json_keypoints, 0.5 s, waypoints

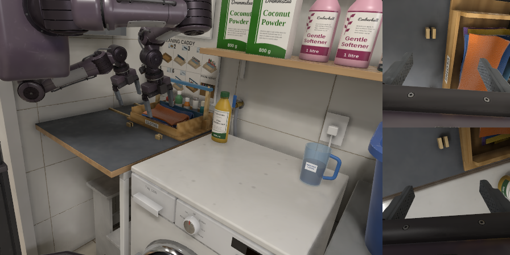R 475 -124 1009, 27 -2 -96, 96 -8 27, 100. L 503 116 999, 33 1 -94, 94 4 33, 100. Base. Camera -232 -881 1321, 72 60 -35, 66 -74 8
{"right": {"points": [442.7, -122.3, 1125.0, 417.1, -119.6, 993.2, 532.7, -128.7, 1025.6]}, "left": {"points": [463.3, 114.9, 1111.8, 559.7, 118.8, 1018.6, 446.7, 113.8, 978.7]}, "base": [0.0, 0.0, 0.000]}

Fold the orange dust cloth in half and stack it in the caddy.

{"right": {"points": [379.4, -162.5, 1130.0, 338.9, -156.5, 999.9, 464.9, -176.1, 1024.5]}, "left": {"points": [406.0, 117.5, 1108.9, 502.5, 121.1, 1012.6, 378.7, 115.7, 975.3]}, "base": [0.4, 0.3, 0.000]}
